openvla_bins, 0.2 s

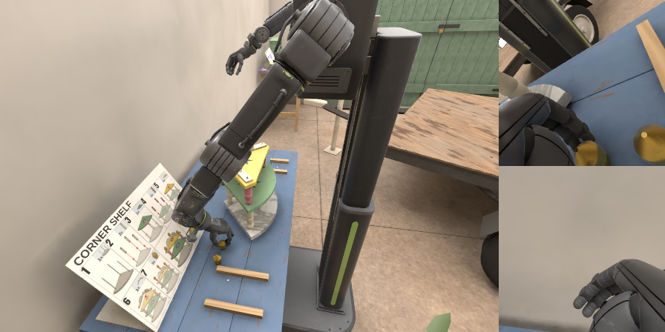R -74 -429 1117, -21 97 8, -88 -23 41, 30, tips 13 18 104, 17 61 105, 3 60 105, -10 61 102, -24 62 92. L -96 274 866, 4 83 55, -96 18 -20, 21, tips 12 -22 105, 20 -55 106, 5 -55 105, -8 -34 52, -18 -33 46. Base. Camera 729, -4 -83 -55

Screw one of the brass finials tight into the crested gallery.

128 128 128 128 128 128 98 128 128 128 128 128 128 128 128 128 128 128 128 128 128 128 128 128 128 128 128 128 18 128 128 128 128 128 128 128 128 128 128 128 127 128 127 127 128 128 128
